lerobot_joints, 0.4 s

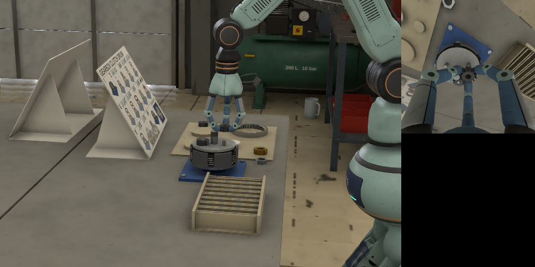R joints -1 14 113 -1 45 -78, 421 6 137, 1 -1 -100, 17 98 -1, 28, tips 0 -22 146, 19 11 145, -19 11 146. Torso joints 271. Base. Camera 548 1740 644, -3 -96 -29, -100 3 1
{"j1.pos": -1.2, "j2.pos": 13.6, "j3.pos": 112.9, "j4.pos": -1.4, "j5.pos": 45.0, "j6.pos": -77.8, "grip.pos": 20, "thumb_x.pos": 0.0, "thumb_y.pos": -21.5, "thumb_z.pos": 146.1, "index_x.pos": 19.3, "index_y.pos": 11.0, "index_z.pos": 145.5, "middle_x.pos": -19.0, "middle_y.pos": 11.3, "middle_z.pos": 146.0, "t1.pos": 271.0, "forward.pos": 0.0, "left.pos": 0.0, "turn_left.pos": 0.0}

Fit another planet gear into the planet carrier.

{"j1.pos": -1.3, "j2.pos": 15.0, "j3.pos": 113.6, "j4.pos": -0.8, "j5.pos": 42.8, "j6.pos": -78.3, "grip.pos": 9, "thumb_x.pos": 0.0, "thumb_y.pos": -17.2, "thumb_z.pos": 144.6, "index_x.pos": 14.6, "index_y.pos": 8.5, "index_z.pos": 143.3, "middle_x.pos": -14.2, "middle_y.pos": 7.7, "middle_z.pos": 143.5, "t1.pos": 271.0, "forward.pos": 0.0, "left.pos": -0.1, "turn_left.pos": 0.0}
